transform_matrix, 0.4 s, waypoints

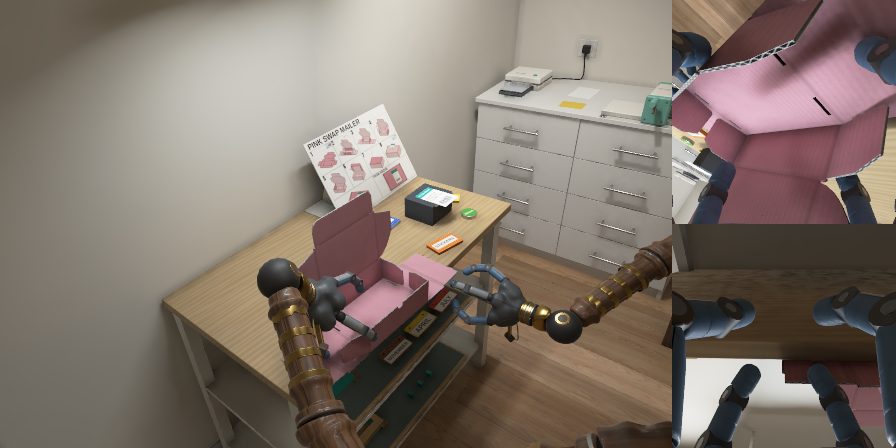R 678 -270 752, 100 -4 -9, 9 70 71, 72, tips 0 -46 179, 46 0 179, 0 46 179, -46 0 179. L 784 115 867, 2 -56 -83, -3 83 -56, 152, tips 0 86 179, 88 1 179, 0 -86 179, -86 1 179. Base. Camera 172 698 1683, 60 -59 -54, -74 -67 -10
right matrix: -0.034 0.087 0.996 0.678 0.713 0.700 -0.037 -0.270 -0.700 0.709 -0.086 0.752; gripper: 0.072; thumb: 0.000 -0.046 0.179; index: 0.046 0.000 0.179; middle: 0.000 0.046 0.179; ring: -0.046 0.000 0.179
left matrix: -0.999 -0.034 0.016 0.784 -0.037 0.830 -0.556 0.115 0.006 -0.556 -0.831 0.867; gripper: 0.152; thumb: 0.000 0.086 0.179; index: 0.088 0.001 0.179; middle: 0.000 -0.086 0.179; ring: -0.086 0.001 0.179
base: 0.000 0.000 0.000

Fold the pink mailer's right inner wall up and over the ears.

right matrix: -0.031 0.102 0.994 0.695 0.762 0.646 -0.042 -0.268 -0.647 0.756 -0.098 0.793; index: 0.046 0.000 0.178; middle: 0.001 0.046 0.179
left matrix: -0.999 -0.034 0.016 0.784 -0.037 0.818 -0.574 0.114 0.006 -0.574 -0.819 0.863; gripper: 0.161; thumb: 0.000 0.094 0.178; index: 0.086 0.000 0.179; middle: 0.000 -0.087 0.179; ring: -0.085 0.000 0.179
